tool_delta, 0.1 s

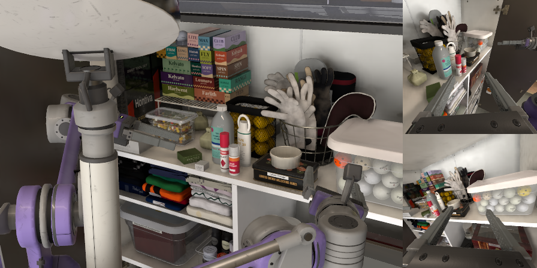R 228 441 874, 18 7 98, 92 34 -20, 80. L -86 439 1106, 95 31 -9, -5 -13 -99, 72. Camera 1779, -2 36 93, 100 4 0

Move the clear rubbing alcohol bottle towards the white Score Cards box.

R501501501500500500500 L516492508513498497491
